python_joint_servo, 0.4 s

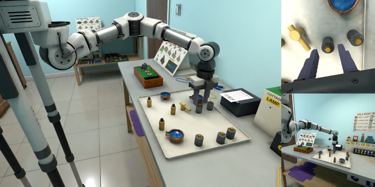R joints -22 103 106 87 76 75 -147, 776 -187 864, 0 0 -100, 100 -8 0, 39. Torso joints 624. Base. Camera 315 -689 1262, 29 83 -48, 93 -35 -4
arm.servo_j([-0.390, 1.794, 1.856, 1.526, 1.323, 1.307, -2.564])
arm.gripper.move(0.039)
torso.move(0.624)
base.move(0.000, 0.000, 0.000)

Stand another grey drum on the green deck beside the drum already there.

arm.servo_j([-0.380, 1.758, 1.889, 1.522, 1.356, 1.271, -2.572])
